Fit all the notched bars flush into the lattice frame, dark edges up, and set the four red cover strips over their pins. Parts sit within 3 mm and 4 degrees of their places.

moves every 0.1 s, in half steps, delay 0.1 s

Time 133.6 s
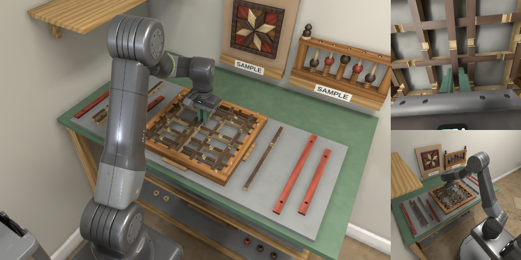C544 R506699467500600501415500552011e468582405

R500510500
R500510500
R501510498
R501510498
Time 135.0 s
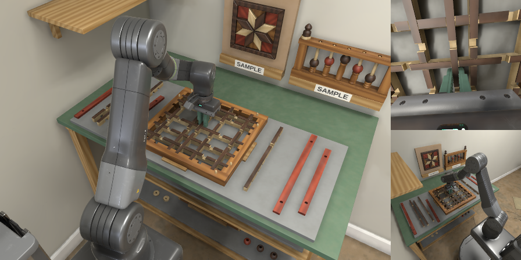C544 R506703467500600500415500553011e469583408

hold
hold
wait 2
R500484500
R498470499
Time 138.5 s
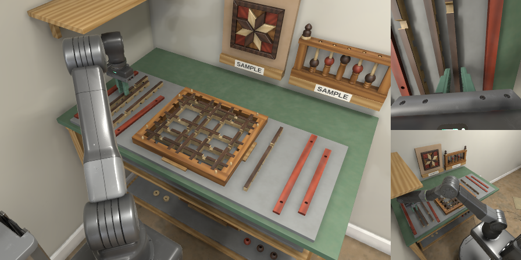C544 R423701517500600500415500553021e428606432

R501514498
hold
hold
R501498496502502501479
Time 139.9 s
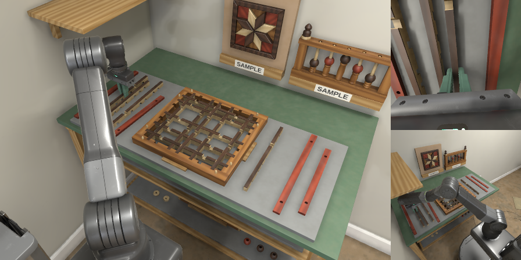C544 R423704517500600500415500553011e428607432

R527460476500514500500
R553474456500528500500
R576488437500542500500
R595494422501552498500
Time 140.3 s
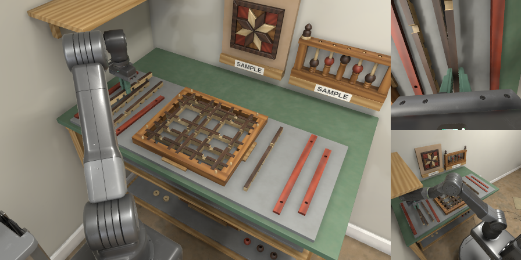C544 R429697512500600500422500562011e431600427

R603492415501558498500
R606480412501558498500
R608470413500558500500
R608474413500558500500
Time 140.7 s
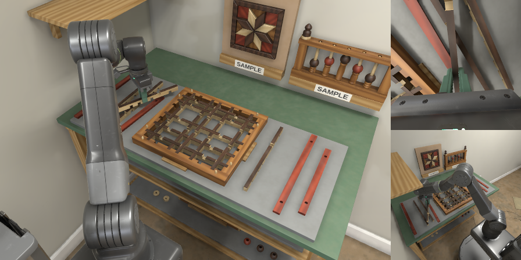C544 R450695495501600501453500588011e441587416

R608486413499560498500
R606494412499560498500
R606498412499558498500
R608498413499558498500
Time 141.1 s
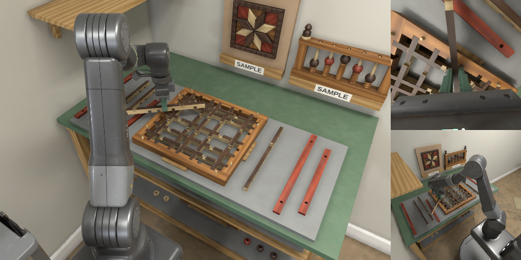C544 R473692477501600500495500600011e452579404

R605498414499558498500
R598498418501554498500
R587500428501548498500
R563506448498534499500
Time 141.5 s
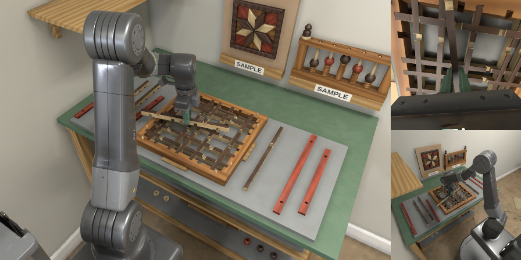C544 R495692459502600500537500593011e460575395

R537512470498520499500
R516514488
R503512495500502500500
hold
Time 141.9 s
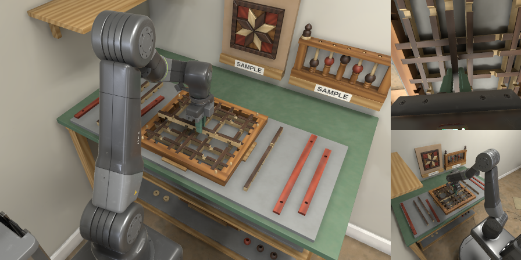C544 R504694451502600498553500585011e465574393

hold
hold
R500500500
R500506500
R500510500
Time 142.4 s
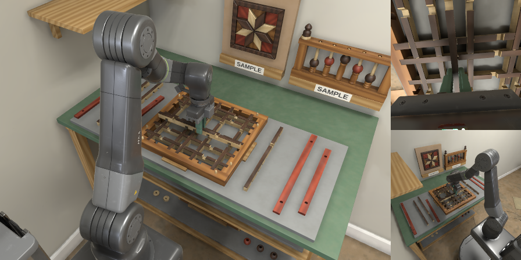C544 R504695451502600498553500585011e465575394

R499510498
R496506499
R496504501
R496504501
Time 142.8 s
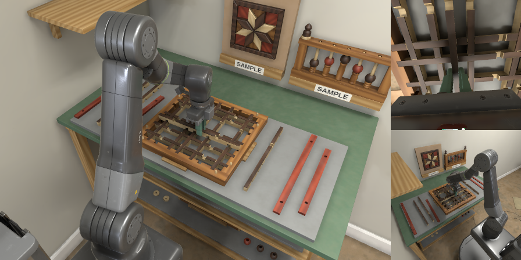C544 R504697451502600498553500585011e465576395

R498504499502500501500
R499506498503500503500
R499510498
R501512498501500502500
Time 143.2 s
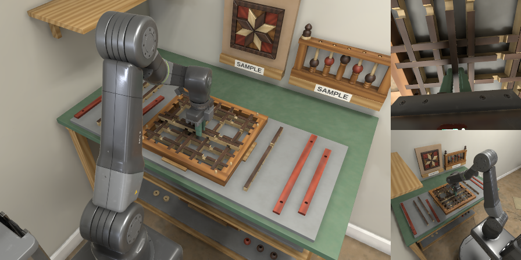C544 R504698452501600500553500585011e466576396

R501510498
R501510498
R501510498
R501510498
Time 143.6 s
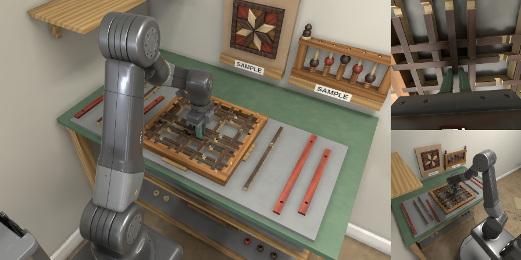C544 R504701451500600500553500585011e467577397

R501510498
R501508498
hold
hold
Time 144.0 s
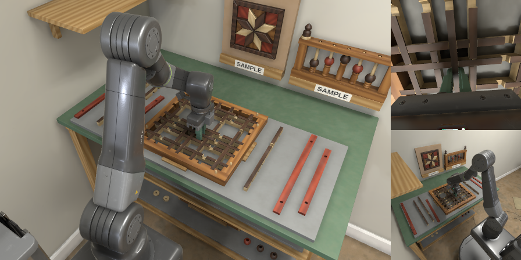C544 R504703451500600500553500585011e467577398

R501498498500500500500
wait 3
R500500500500500500511
hold
hold
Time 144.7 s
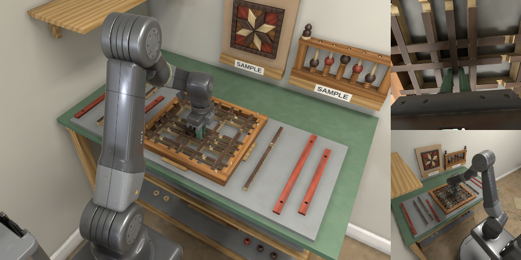C544 R504703451499600500553500585011e467577398

hold
R499498498
hold
hold
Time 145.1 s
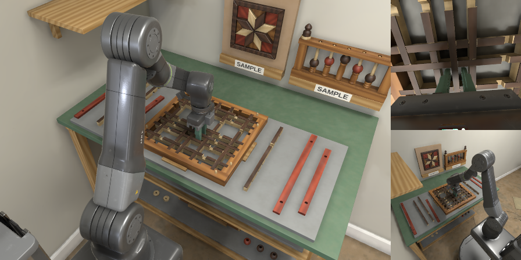C544 R504703452499600500553500585022e467577398

hold
R501484498501500498500
R501468496501502498500
R512450495500508500500
R529444493500520500500
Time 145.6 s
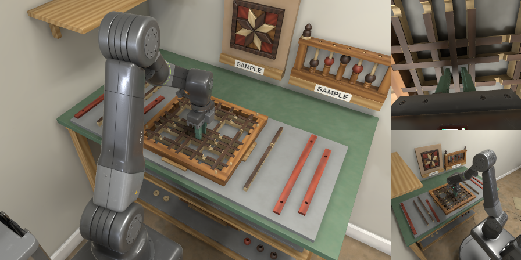C544 R504700451500600500553500585022e466576396

R558460491500542500500
R585482485500562500500
R608496483500576500500
R617498481500582500500
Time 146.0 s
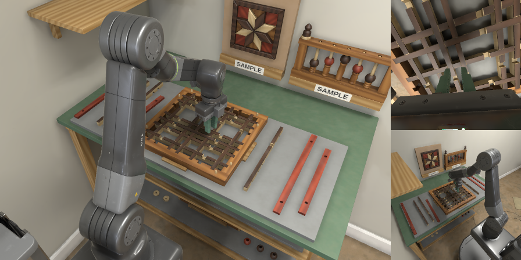C544 R515691449500600500575500566022e470575393

R621500480500584500500
R621500480500584500500
R619500480500586500500
R617502479501584498500
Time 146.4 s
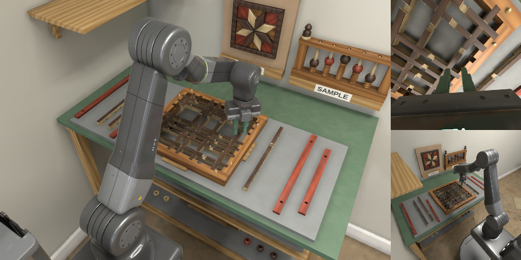C544 R541692446500600500599500510022e484580395

R606512482501576498500
R588524486500564500500
R556528490500542500500
R529522493501522498500
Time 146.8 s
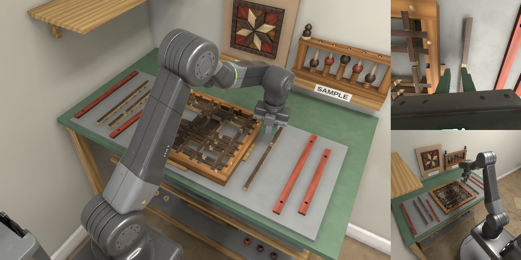C544 R564694442499600500590501456022e497588397

R509510498
hold
hold
R496498499500500500500
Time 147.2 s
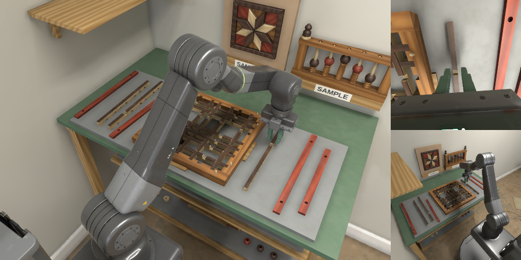C544 R568698441500600500585500447022e501591398

R496500499
R496508499
R496518499
R498526501
R498526499
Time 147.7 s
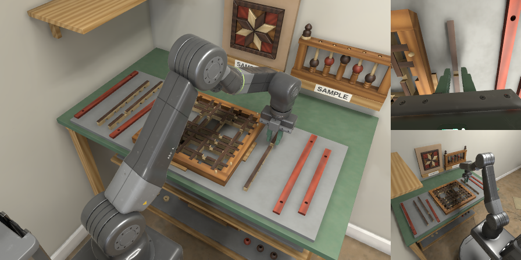C544 R568700441500600500585500447022e501592399

R498522499
R498514499
hold
hold
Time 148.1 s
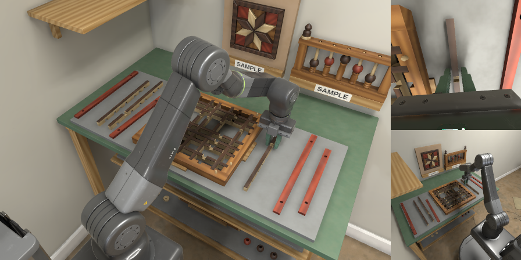C544 R567705441500600500585500447022e502594401

R499498498498500499478
hold
R498498499500500500500
hold
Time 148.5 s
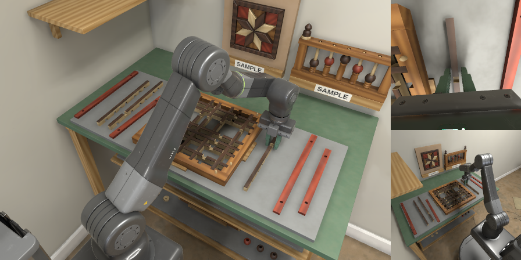C544 R567705441500600499585500447022e502594401

hold
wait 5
R498498501
hold
hold
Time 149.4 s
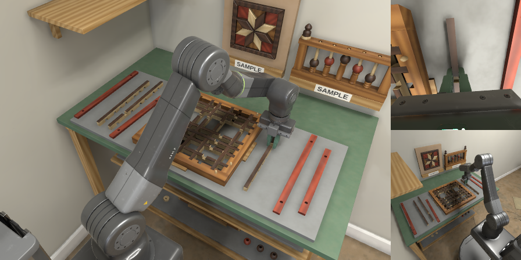C544 R567705442500600500585500447011e502594401

hold
R491480502
R481460509
R457436524
R434428538
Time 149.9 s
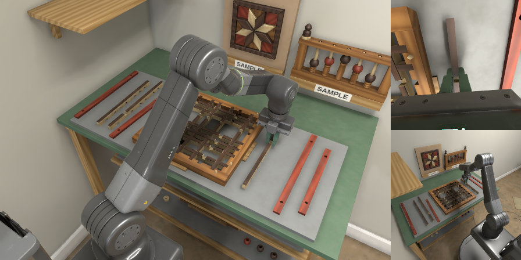C544 R566701443500600500585500447011e500592400

R412444553
R399472560
R394490563502500501500
R395496561
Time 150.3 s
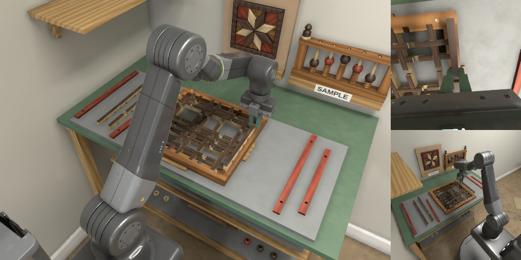C544 R549690453500600500585500447011e488585400

R397498562
R396498564
R394500563502498499500
R395500561
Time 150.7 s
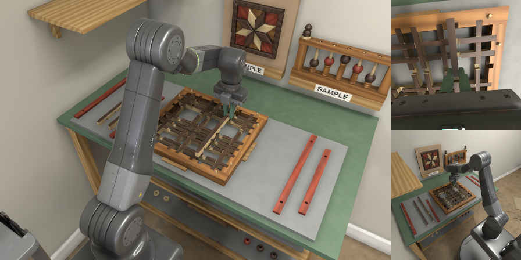C544 R527690467500600501585500447011e477583404

R397498562
R399500560
R409508555
R422516546
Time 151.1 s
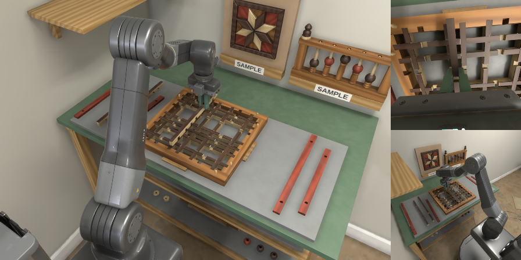C544 R505690481502600501585499448011e466584409

R449518530
R474516514
R493508502
hold
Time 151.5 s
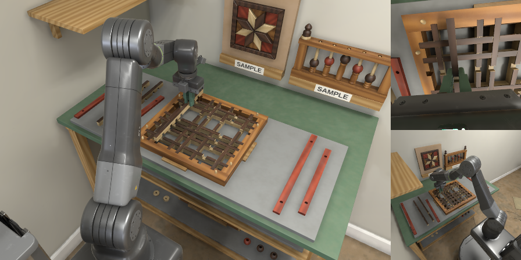C544 R493694488501600501585500448011e461587414

R501498498
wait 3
R501498496
hold
R503498497
hold
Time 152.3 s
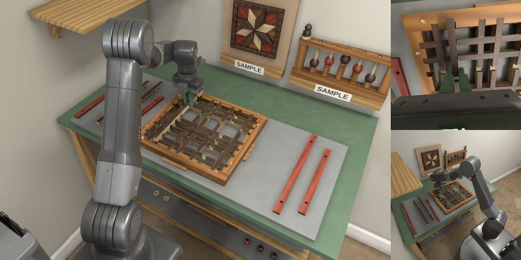C544 R493694488501600502585500448011e461587414

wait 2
R499500498
R499504496
R499508496
R499510498502502501500
